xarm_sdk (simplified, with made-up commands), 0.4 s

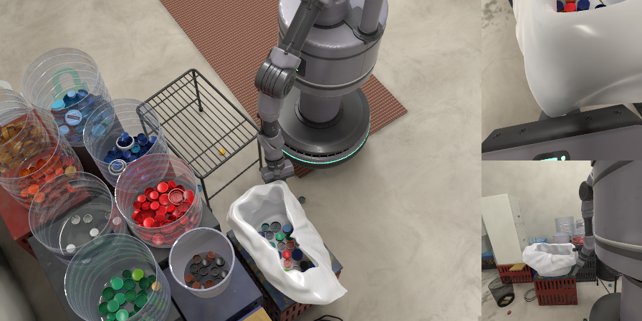R 359 245 300, 12 45 -88, 97 -26 0, 14. Camera 875 903 2199, -22 -41 -89, -83 56 -5
arm.set_servo_cartesian([358.8, 245.4, 300.2, -179.9, -28.0, 75.0])
arm.set_gripper_position(105)

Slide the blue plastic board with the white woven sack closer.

arm.set_servo_cartesian([342.9, 226.5, 296.3, -179.9, -27.9, 74.5])
arm.set_gripper_position(107)
